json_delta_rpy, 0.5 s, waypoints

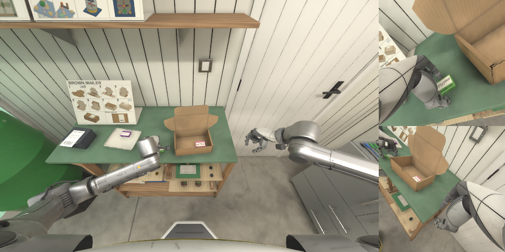R 488 -307 143, -8 16 -98, 91 42 0, 18, tips 15 27 134, 17 75 135, 7 47 80, -11 44 71. L 548 184 18, -1 0 -100, -98 -18 0, 33, tips 13 -17 134, 17 -85 135, 7 -47 80, -11 -43 71. Base. Head 0 48. Camera 133 -1 695, 67 0 -74, 0 -100 0

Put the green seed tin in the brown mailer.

{"right": {"position": {"x": -0.1, "y": 0.2, "z": 0.2}, "thumb": {"thumb_x": 0.0, "thumb_y": -0.1, "thumb_z": 0.2}, "index": {"index_x": -0.2, "index_y": -0.7, "index_z": -0.9}, "middle": {"middle_x": -0.1, "middle_y": 0.1, "middle_z": 0.3}, "ring": {"ring_x": 0.0, "ring_y": 0.0, "ring_z": 0.1}}, "left": {"position": {"x": 0.0, "y": 1.3, "z": -1.4}, "rotation": {"roll": 0.0, "pitch": -0.1, "yaw": 0.0}, "grip": 0.30, "thumb": {"thumb_x": 1.0, "thumb_y": -2.0, "thumb_z": 0.0}, "index": {"index_x": 0.0, "index_y": 1.0, "index_z": 0.0}, "middle": {"middle_x": -0.1, "middle_y": -0.2, "middle_z": -0.3}, "ring": {"ring_x": 0.0, "ring_y": 0.0, "ring_z": 0.1}}}
